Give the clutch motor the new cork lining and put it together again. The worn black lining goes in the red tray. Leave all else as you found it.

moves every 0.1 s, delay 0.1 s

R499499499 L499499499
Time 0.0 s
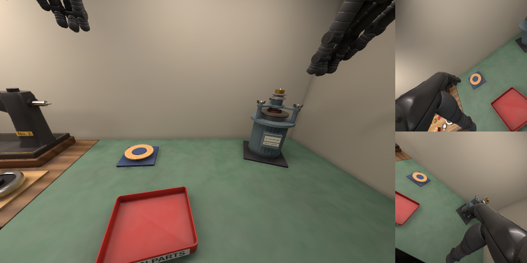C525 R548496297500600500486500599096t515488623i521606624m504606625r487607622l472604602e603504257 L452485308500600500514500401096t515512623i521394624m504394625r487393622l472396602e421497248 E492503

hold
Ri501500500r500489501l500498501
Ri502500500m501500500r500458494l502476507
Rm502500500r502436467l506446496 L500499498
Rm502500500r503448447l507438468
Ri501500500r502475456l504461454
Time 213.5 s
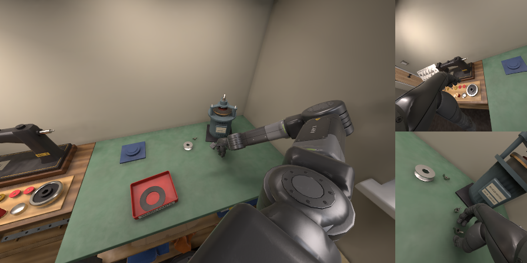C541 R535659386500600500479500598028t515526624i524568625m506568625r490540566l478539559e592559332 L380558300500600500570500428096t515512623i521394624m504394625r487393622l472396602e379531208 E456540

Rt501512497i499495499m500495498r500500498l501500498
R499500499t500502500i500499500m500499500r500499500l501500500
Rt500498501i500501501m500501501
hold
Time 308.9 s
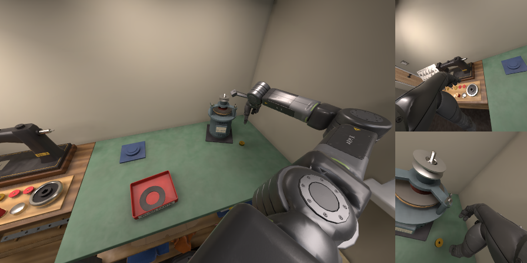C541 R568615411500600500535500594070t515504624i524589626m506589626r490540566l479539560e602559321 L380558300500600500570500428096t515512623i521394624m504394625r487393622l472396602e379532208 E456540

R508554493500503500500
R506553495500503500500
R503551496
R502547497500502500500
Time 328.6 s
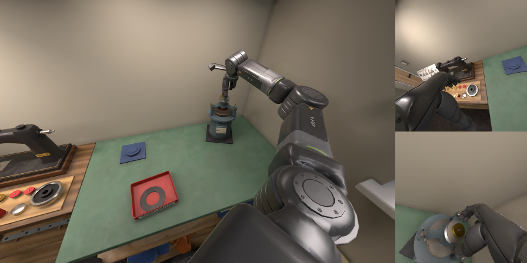C541 R538588433500600500509500600061t515509624i523584625m506585625r490541566l479539560e577554343 L380559300500600500570500428096t515512623i521394624m504394625r487393622l472396602e379532208 E456540

hold
R500498497
R499498493
R499497488
R499497485
R500498484
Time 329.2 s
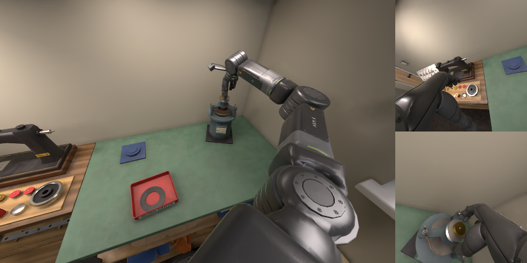C541 R538588431500600500509500600061t515509624i523584625m506585625r490541566l479539560e579554342 L380559300500600500570500428096t515512623i521394624m504394625r487393622l472396602e379532207 E456540

R506498487
R513499491i500499500
R515499489500500500500i500495500
R515499485i499492500
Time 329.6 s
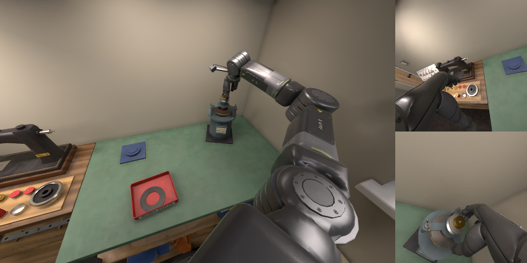C541 R540588427500600500509500600064t515509624i525590625m506585625r490541566l479539560e583554339 L380559300500600500570500428096t515512623i521394624m504394625r487393622l472396602e379532207 E456540

R509498482i499490501
R501498482i499487501
R492498486i500488500
R485498490i500491500
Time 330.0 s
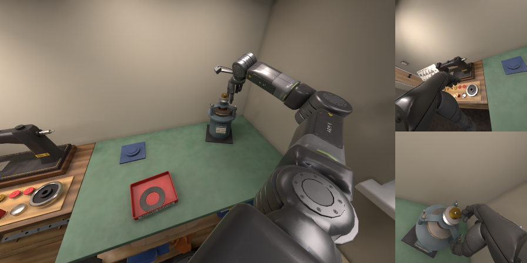C541 R543588422500600500510500600062t515509624i523586625m506585625r490541566l479539560e588554335 L380558300500600500570500428096t515512623i521394624m504394625r487393622l472396602e379532207 E456540

R481498496i501495500
R479499499i501499500
R479500502i502503500
R479500505i502507500
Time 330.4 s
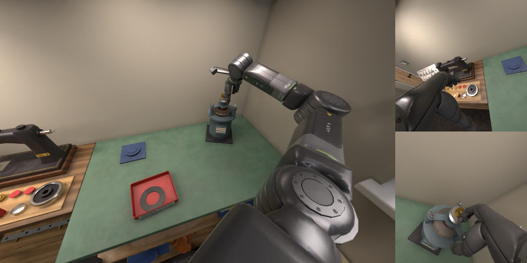C541 R538588420501600500510500599056t515509624i523575625m504584625r490541566l479539560e586554337 L380559300500600500570500428096t515512623i521394624m504394625r487393622l472396602e379532208 E456540

R477500509i502508500m502501500
R476500513i502511501m505502501e483495512 Le500501501
R478500517i502513501m507505501
R482500520i502517501m508509502
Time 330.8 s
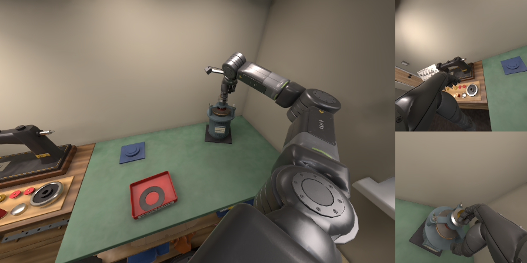C541 R534587423501600500513500599051t515509624i523573624m500577624r490541566l479539560e581554341 L380558301500600500570501428096t515512623i521394624m504394625r487393622l472396602e377532209 E456540

R487501521i501521501m509514502
R495502520i501524500m510520503
R508505515i500519499m508527504
R513503508i499506499m508537506
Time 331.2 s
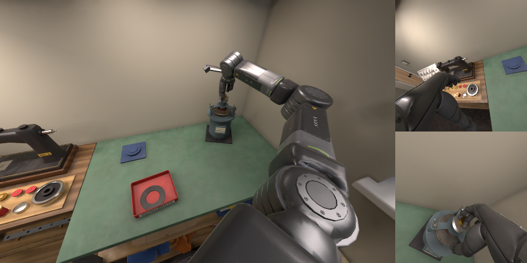C541 R533587428501600500512500599050t515509624i525588626m505561619r490541566l479539560e579553344 L379559302500600500570500428096t515512623i521394624m504394625r487393622l472396602e379532211 E456540

R518502504i499494500m508545507
R520502505i499490500m509550505
R514503515m507554503
R507504525i498490501m505555502
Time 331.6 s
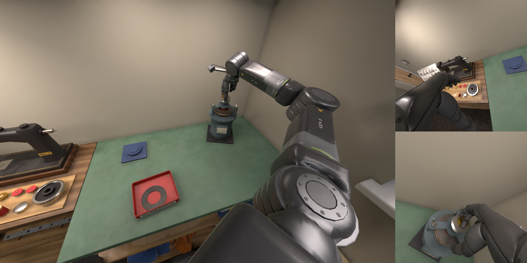C541 R538587427500600500508500600053t515509624i526593625m509561620r490541566l479539560e584553341 L380559301500600500570500428096t515512623i521394624m504394625r487393622l472396602e380532210 E456540

R505504527i497489501m504557502
R507505524i497490501m503559503
Ri498491500m502560503
Ri498492500m501562504
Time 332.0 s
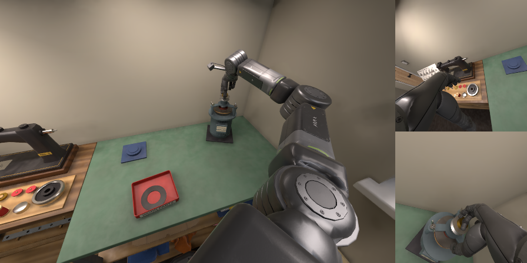C541 R536586433499600500508500600046t515509624i524585626m507554618r490541566l479539560e579553345 L381558301500600500570500428096t515512623i521394624m504394625r487393622l472396602e380532211 E456540

Rm500563504
Rm500562505
Rm499565504
Rm498566504
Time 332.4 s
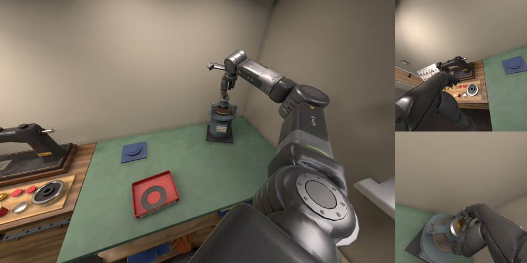C541 R536586433499600500508500600042t515509624i523582626m506551618r490541566l479539560e579553345 L381559301500600500570500428096t515512623i521394624m504394625r487393622l472396602e381532211 E456540

Ri500497499m497567504
Ri500498499m496567504
Ri500499499m496567504
Ri500501500
hold
Ri501502500
Ri501502500m497567504
Ri501502500
Rm498567504
hold
Ri500501500
hold
Rm499567504
hold
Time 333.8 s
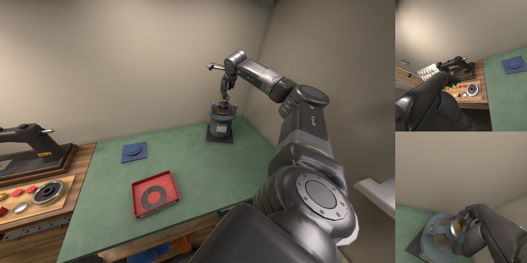C541 R536586433499600500508500600043t515509624i524584625m505550618r490541566l479539560e579553345 L381559301500600500570500428096t515512623i521394624m504394625r487393622l472396602e381532211 E456540

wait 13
Rm498567504
hold
hold
hold
R512506513t500508500i500494500m501516511
R512506516m501510509
R512506516t500508500i500494500m501508508
Rt500507500i500495500m501509509
Rt500506500i500495500m501507507
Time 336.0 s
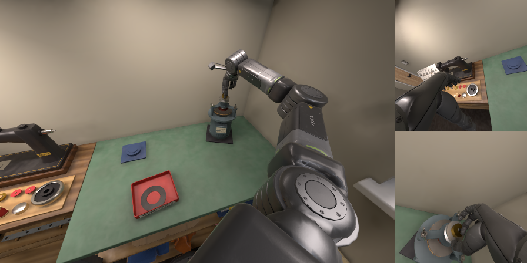C541 R538587435500600501509499600031t515516624i524579625m505545618r490541566l479539560e577553345 L381558301500600500570500428096t515512623i521394624m504394625r487393622l472396602e380532210 E456540

Rt500503500i500496500m501508508
Rt500501500i500496500m501508508
Ri500496500
Ri500496501
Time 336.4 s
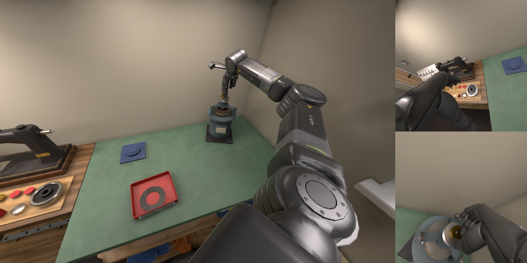C541 R538586435500600500509499600025t515519625i524573625m505543619r490541566l479539560e576553344 L380559300500600500570500428096t515512623i521394624m504394625r487393622l472396602e379532209 E456540

Ri500496500
Ri500495500
Ri500494500
hold
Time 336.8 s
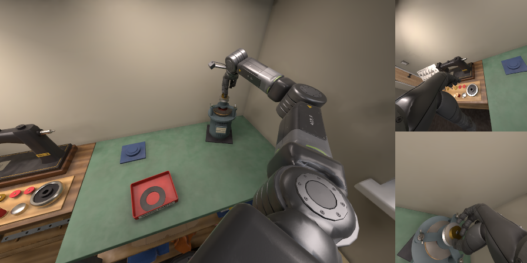C541 R538586435500600501509499600023t515518625i524568625m505542619r490541566l479539560e576552344 L380559300500600500570500428096t515512623i521394624m504394625r487393622l472396602e379532208 E456540

R499505499500501500500i500495500
R499505499500509500500i500494500
R499505499500517500500i500494500m501510506
R498506499499522500500i500494500
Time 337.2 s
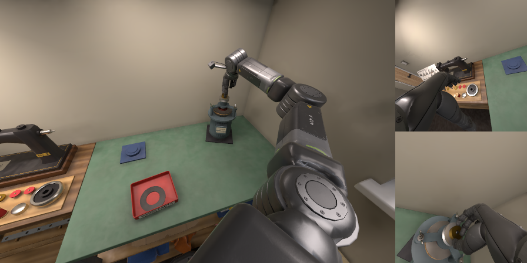C541 R538586435500600501513499599020t515518625i524562626m505543619r490541566l479539560e576552344 L380559300500600500570500428096t515512623i521394624m504394625r487393622l472396602e379532208 E456540

R498506499499524501500t501512499i499497499m501506505
R497506499500524501500t502523496i498493497m500500502r500500498l500501498
R497506499500524500500t505533491i497489495m500495499r500500497l501500497
R497506499500524500500m499494498
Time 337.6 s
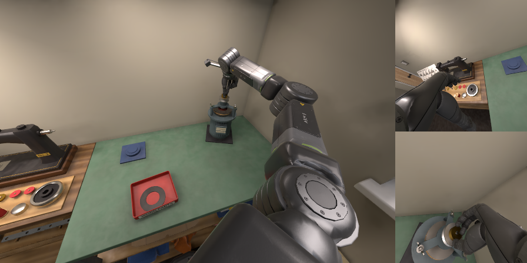C541 R539586435500600500542500591018t512519625i524559626m506545620r490541566l479539559e570552347 L380558300500600500570500428096t515512623i521394624m504394625r487393622l472396602e379532209 E456540

R497507500499523500500t506526493i498491496m499497500r500500497l501501497
R498508502500518500500i498490497m500498501r500500497l500500498
R498508502499513500500t508519495i498489497m501499501l500500498
R499508501499510500500t510520494m500497499r499500497l500500498
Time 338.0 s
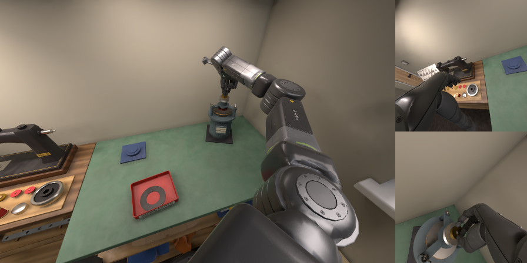C541 R538586435500600501566500575005t507530622i524558624m505542620r490541562l479540555e564551350 L380559300500600500570500428096t515512623i521394624m504394625r487393622l472396602e379532209 E456540

R498508501499509500500t510521494i498489496l500501498
R498508501499508500500t510522493i497489496r500501497
R498508501499508499500t510523493i497488496m500496498r500501498l500501498
R498508501499508500500
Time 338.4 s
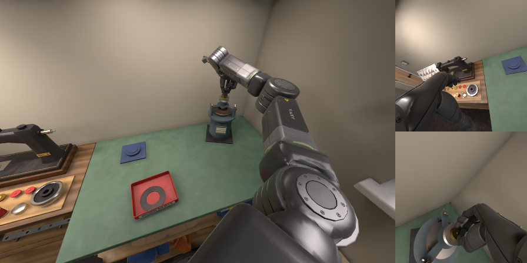C541 R538586435500600501575500566004t506531623i524557625m505542621r490541559l478540553e560550351 L380558300500600500570500428096t515512623i521394624m504394625r487393622l472396602e379532209 E456540

R499508501499508500500t511524492i497487495m500495497r500501498
R498509502499508500500
R498509502499508500500r500501499l500501499
R499509501499509500500m499496498
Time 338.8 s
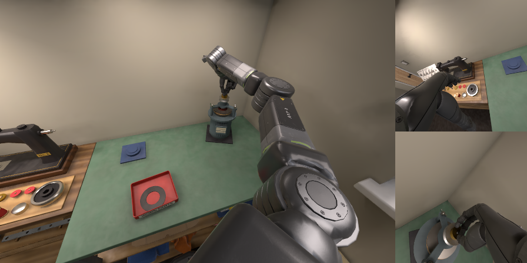C541 R538585435500600501581499558002t507531623i524556625m505542621r490542557l478541552e557550352 L380558300500600500570500428096t515512623i521394624m504394625r487393622l472396602e379532209 E456540

R499509501499508500500
hold
hold
hold
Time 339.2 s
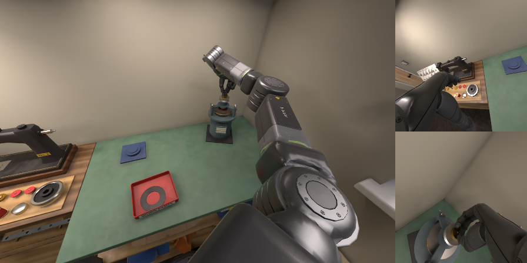C541 R538586435500600501586499551002t506532623i524556625m506542621r490542556l478542551e554550353 L380559300500600500570500428096t515512623i521394624m504394625r487393622l472396602e379532209 E456540

R499504501499501500500t510520493i497492496m499500499
R499499501t509505499i499504500m501513504r500498502l500500502
R499494501t508487502i501519501m501532505r500498507l501497505
R500490500t508480502i501524501m501537505r500498509l501497508
R501492499500499500500t504479501i500521500m501535502l501498506
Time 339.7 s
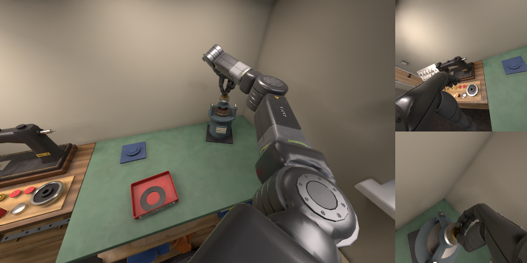C541 R538585435500600500587500550010t511531623i524561625m506551622r490541559l478541553e553549352 L380559300500600500570500428096t515512623i521394624m504394625r487393622l472396602e380532208 E456540

R501495498500496500500t501489500m500515499r500501503
R501497497500492500500m500504500r500500502l500500501
R500497497500488500500r500500501l500500501
R499498497500484500500
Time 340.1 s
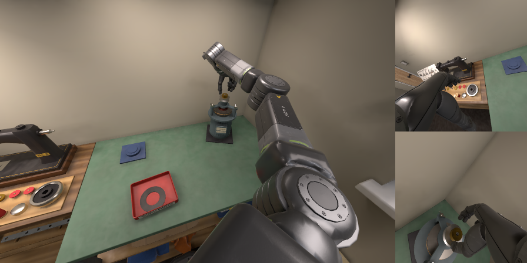C541 R538583435500600500583500556056t515512624i524582625m507583625r490540566l479539559e556549351 L380559300500600500570500428096t515512623i521394624m504394625r487393622l472396602e379532208 E456540

R500499497500482500500
R500499497500480500500m500499500
R500498497500479500500
R500498497500479500500
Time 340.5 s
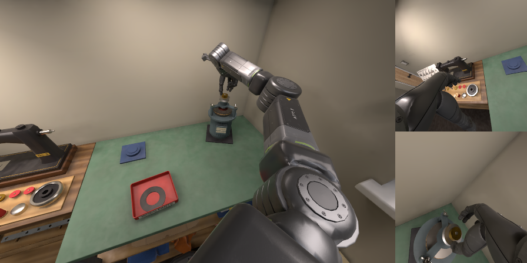C541 R538583434500600500569500573055t515512624i524582625m507582625r490540566l479539560e562550349 L380559300500600500570500428096t515512623i521394624m504394625r487393622l472396602e379532208 E456540

R499499497500480500500
R500499497500480500500
R500498497500480501500
R500498497500479501500
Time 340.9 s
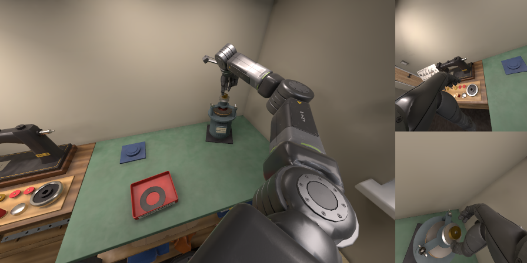C541 R538583434501600500545500589055t515512624i524582625m507581625r490540566l479539560e570551347 L380559300500600500570500428096t515512623i521394624m504394625r487393622l472396602e379532208 E456540

R499498497500480500500
R500498498501482500500
R500498498501486500500
R501499498500490500500
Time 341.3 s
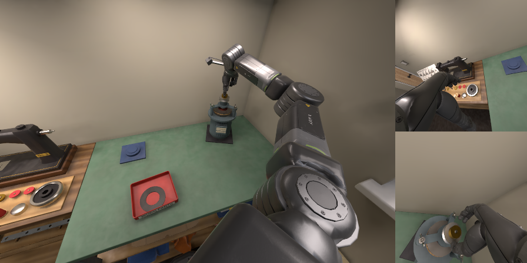C541 R538583433500600500520500598055t515512624i524582625m507581625r490540566l479539560e575552344 L380559300500600500570500428096t515512623i521394624m504394625r487393622l472396602e379532208 E456540

R500499498500493500500
hold
hold
hold
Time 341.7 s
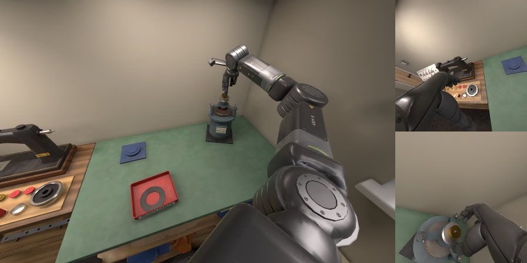C541 R538583433500600500509500600055t515512624i524582625m507581625r490540566l479539560e577552343 L380559300500600500570500428096t515512623i521394624m504394625r487393622l472396602e379532208 E456540

R500502498t500505500i500495500m500495500
R500505498
R500508498t500505500i500495500m500495500
R500508498t500504500i500495500m500495500
